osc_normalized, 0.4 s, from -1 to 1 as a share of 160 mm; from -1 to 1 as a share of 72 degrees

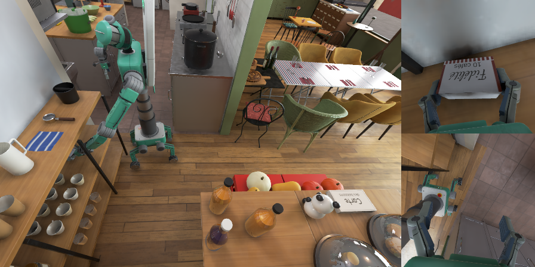R 296 -299 395, -1 0 -100, 0 -100 0, 116. L 644 290 21, 82 -23 -53, -26 -96 1, 99. Base. Camera -106 1334 1327, -23 -62 -75, -97 25 9

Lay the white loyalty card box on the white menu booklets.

[0.000, 0.000, 0.000, 0.000, 0.000, 0.000, -1.00, 0.000, 0.000, 0.000, 0.000, 0.000, 0.000, -0.56, 0.000, 0.000, 0.000]
